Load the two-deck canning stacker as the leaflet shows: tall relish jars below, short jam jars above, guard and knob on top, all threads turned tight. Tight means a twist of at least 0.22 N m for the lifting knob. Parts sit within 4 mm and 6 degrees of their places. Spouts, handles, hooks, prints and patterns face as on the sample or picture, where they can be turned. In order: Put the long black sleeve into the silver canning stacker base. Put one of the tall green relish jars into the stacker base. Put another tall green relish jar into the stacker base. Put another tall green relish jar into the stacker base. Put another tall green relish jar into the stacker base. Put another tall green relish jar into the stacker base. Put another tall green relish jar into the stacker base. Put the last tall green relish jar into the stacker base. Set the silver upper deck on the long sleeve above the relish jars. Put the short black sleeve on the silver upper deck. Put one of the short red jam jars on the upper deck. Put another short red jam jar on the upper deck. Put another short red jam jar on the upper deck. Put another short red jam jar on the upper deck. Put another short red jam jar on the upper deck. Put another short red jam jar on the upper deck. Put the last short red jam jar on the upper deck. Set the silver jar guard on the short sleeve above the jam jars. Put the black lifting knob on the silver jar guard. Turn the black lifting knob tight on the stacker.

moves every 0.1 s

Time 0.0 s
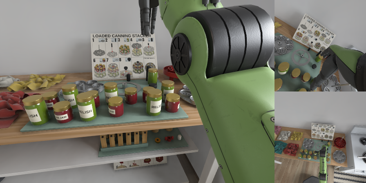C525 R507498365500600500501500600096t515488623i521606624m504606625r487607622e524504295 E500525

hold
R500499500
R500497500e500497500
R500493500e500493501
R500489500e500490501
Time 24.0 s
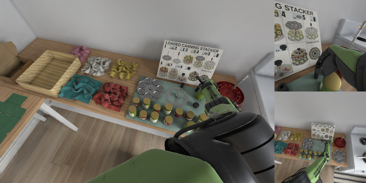C557 R618690388489591541589491544014t515533624i524563626m506560625r490541565e578609300 E475557

Rm500494497r500500497
Ri498488496m500493497r500500497
Rt503518494
Rr500500497
R500499501
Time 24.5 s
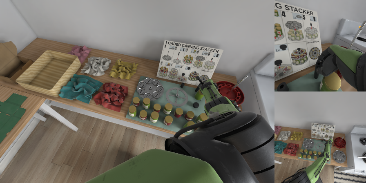C557 R618690388489591540589491544012t515534624i525563626m506560624r490541561e578609300 E475557

R500496501r500501497
R500492500500502500500
R501488500500504500500
R501486500500505500500r500501498
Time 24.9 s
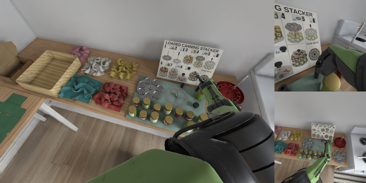C557 R618687388491591541591491541012t515534624i525563626m506560624r490542558e580609298 E475557

R502481500501506500500t503519493i497487496
R506479498502506499500t503522492i497486495m499492497
R521483491504501498500t504524491i497485495m499491496r500501499
R534492481505494497500t504525490i497484495
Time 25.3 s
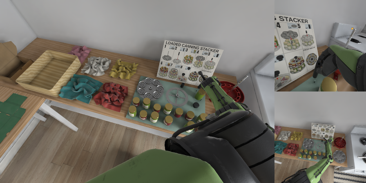C557 R622680387495590544593488535012t515535624i524563626m506559624r490543556e587607292 E475557

R538502469504488497500m500491496
R533510462502484498500i497483494
R525511460501481499500
R519506463501480500500
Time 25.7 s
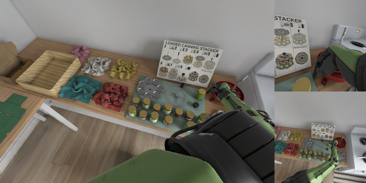C557 R635682373488588545583484554011t515535624i525563626m506559625r490543556e596603283 E475557

R516498467501481500500
R515491470502481500500
R516483471501480500500
R518476472501480500500
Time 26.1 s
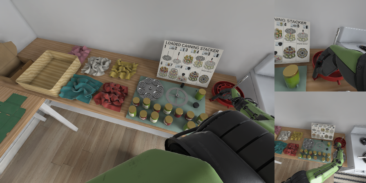C557 R642679360476588542565483574011t514535624i525563626m506559625r490543556e602598277 E475557

R520471471500480499500
R520468469499480498500
R518465468498480498500
R515464468498481499500
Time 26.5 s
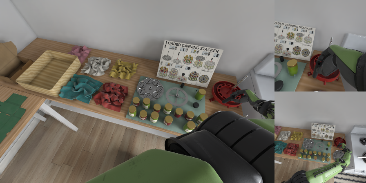C557 R650667347467589532541482589011t514535624i525563626m506559625r490543556e608589276 E475557

R511463469498481499500
R508462469497480499500
R504461470497480500500t506524491
R502461471497481500500
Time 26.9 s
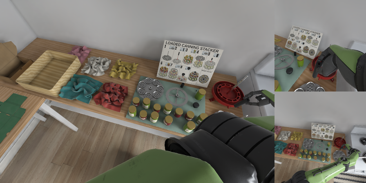C557 R654651334462590519515486598011t514535624i525563626m506559625r490543556e612581276 E475557

R499463472497481500500
R497467472497482500500
R496478474497486501500t504524490i496482493
R497490477498491501500
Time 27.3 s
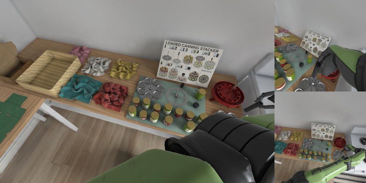C557 R653639322459591506491489599011t516535624i525563626m506559624r490543556e614576277 E475557

R498501484
R498507492
R498507498499501500500
hold
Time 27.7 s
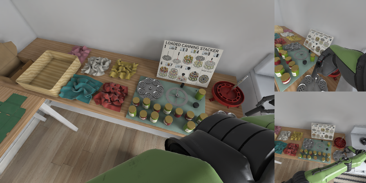C557 R653640318458591504488490599011t515535624i525563626m506559624r490543556e614576275 E475557

R500501500
hold
hold
R500500500501498499500
R500500500502496497500
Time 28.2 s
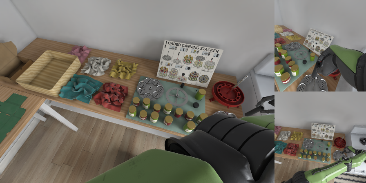C557 R653640318459591503487491599011t515535624i525563626m506559624r490543556e614576275 E475557

R500500501502493495500
R500500501502492494500
R500501501502492494500
R500501501502493495500
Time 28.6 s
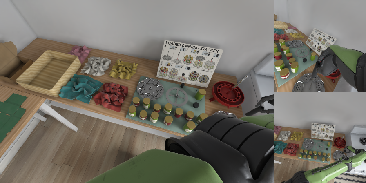C557 R653641318466594502477489597011t515535624i525563626m506559624r490543556e615575275 E475557

R500502500501496497500
R500503500
R499503501
R499501502500500500500
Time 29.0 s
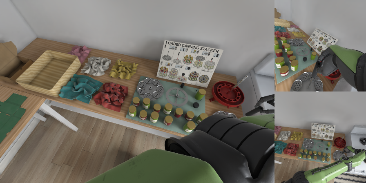C557 R653642318469595502473489596011t515535624i525563626m506559624r490543556e615575275 E475557

R498500500500499500500i495481493m500493497
R498500498
R500500497
R501500497500501500500
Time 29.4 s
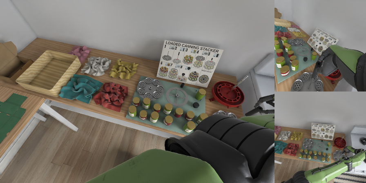C557 R653642318469595502472489595012t516535624i523563626m506559625r490543556e615575275 E475557

R502500498500502500500
R502500500500503500500
R502500502
R500499503
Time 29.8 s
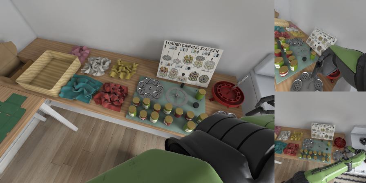C557 R654642318469595503475489596012t516535624i523563626m506559625r490543556e615575275 E475557

R498499502499499500500
R497500501499498500500
R498502499500499500500
R500504498500501500500
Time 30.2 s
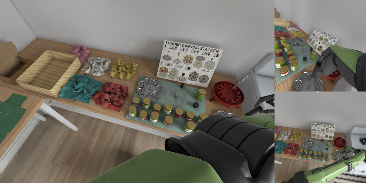C557 R653643318469595502474490596012t516535624i523563626m506559625r490543556e615575275 E475557

hold
hold
hold
R500506500500502500500
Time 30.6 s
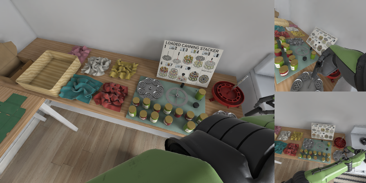C557 R653644318469595502475490596012t516535624i523563626m506559625r490543556e615575274 E475557

R500512499500504500500t503524491i498481492
R499516499500506500500
R500521498500507500500
R500530499500510500500
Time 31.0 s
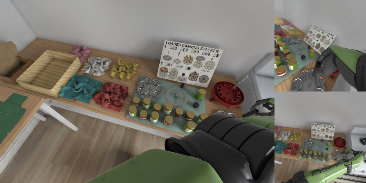C557 R654650318469595505484489598011t514535624i525562625m506558624r490543556e615578273 E475557

R501531501500511500500
R499531499500513500500
R498531498500514500500
R498532498500515500500
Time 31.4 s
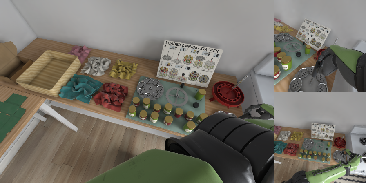C557 R653664318471595511503490599011t513535624i525562625m506559625r490543556e613584269 E475557

R499533498500515500500
R499534498500515500500
R498533498500515500500
R498532498500516500500t507523491i496481493
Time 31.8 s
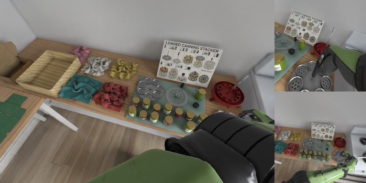C557 R653677317474595517524490597011t513535624i525563625m506559625r490543556e609591266 E475557

R498530498500516500500
R499525498500513500500
R499520499500510500500
R499514499500508500500
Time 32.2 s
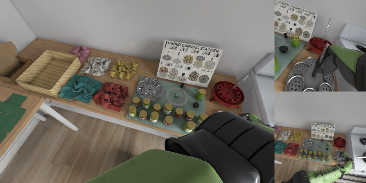C557 R653687317477595521541490591011t514535624i525563626m506559625r490543556e605598266 E475557

R499509500501505500500t505517494i496485495m500494498
R499504500501503499500t502506498i499495498m500498499
R499501500t500499500i500501500m500501500
Rt500498500i501502500m500503500
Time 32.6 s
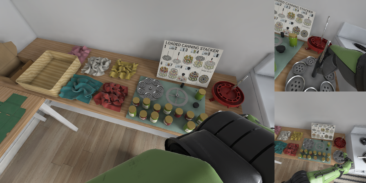C557 R653689317478595523544489589014t514534624i525565626m506559625r490543556e603600267 E475557

Rt500497500i500503500m500504500
Rt500496500i500504500m500505500
Rt500492500i499506500m500508501r500498504
Rt501493500i499503500r500497506
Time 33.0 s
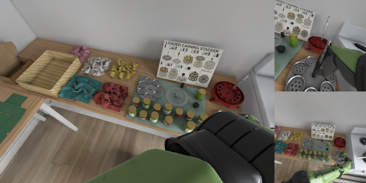C557 R653689317478595523544489589026t514528624i525570626m506567625r490542558e603600267 E475557

Rm500504500r500498508
Ri499499500
Rr500500504
hold
hold
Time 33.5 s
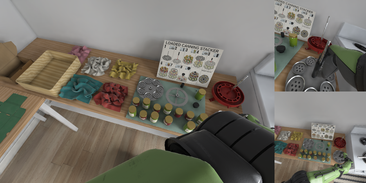C557 R653689317478595523544489589030t515525624i524570626m506569625r490540565e603600267 E475557

R500495500500497500500r500500501
R500490500500494500500
R500482500500490500500
R500476500500487500500
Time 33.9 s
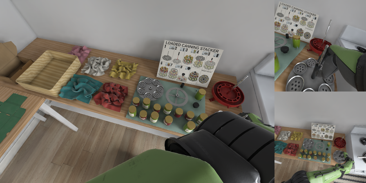C557 R653684317476595520535489593030t515524624i524570626m506569625r490540566e605598266 E475557

R500469501500484500500
R500464501500481500500
R500461501500480500500
R500459500500481501500t500496500i500504499m500504500
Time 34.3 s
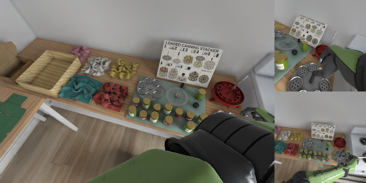C557 R653669317472595513509489599030t515524624i523570626m506569625r490540566e610589267 E475557

R499458501500481501500t500488500i500512499m500513500
R497462502500481500500t500484500i500515500m500516500
R488481506502482499500t500488500
R477502511504484497500m500505500
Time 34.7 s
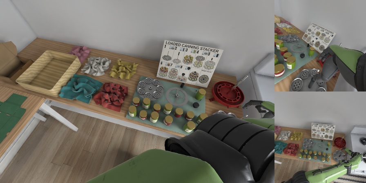C557 R650658319470595507484487598060t515509624i524584626m506585625r490540566e614581270 E475557

R469520518505488496500
R466529523506492496500
R463530527507495496500
R461527530507496496500
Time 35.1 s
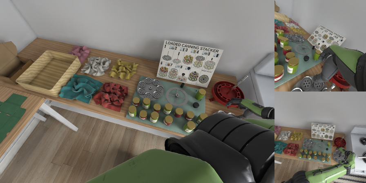C557 R636669329475596512471480594062t515508624i524585626m506585625r490540566e613582270 E475557

R460522530506496495500
R458519529506496495500
R456515528505497496500
R453512527505497496500
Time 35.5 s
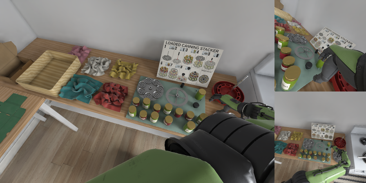C557 R618676341480596518465476591062t515508624i524585626m506585625r490540566e612585269 E475557

R451509524505497496500
R449507520504497497500
R447505517504498497500
R446503513503498496500
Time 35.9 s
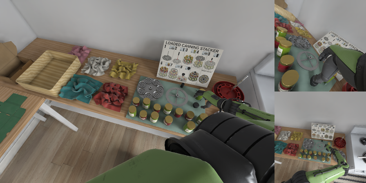C557 R597679350485596524461472588062t515508624i524585626m506585625r490540566e611588269 E475557

R445501508502499496500
R445499503502499495500
R445496499502499495500
R445493494501499495500
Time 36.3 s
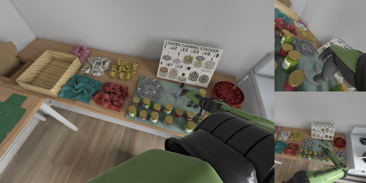C557 R575679350491596526457473586062t515508624i524585626m506585625r490540566e609591266 E475557

R447490490500500495500
R452489487500500495500
R460491487500500495500
R468495489500501496500
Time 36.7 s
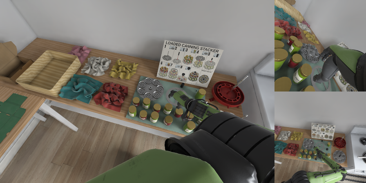C557 R557675346499596526456476586062t515508624i524585626m506585625r490540566e606597261 E475557

R480501492500502497500
R490505496500502498500
R496505498
hold
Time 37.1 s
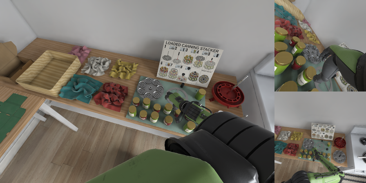C557 R552676344502596526457477587062t515508624i524585626m506585625r490540566e601604256 E475557

hold
hold
R501506500500501501500
R501513500500502501500
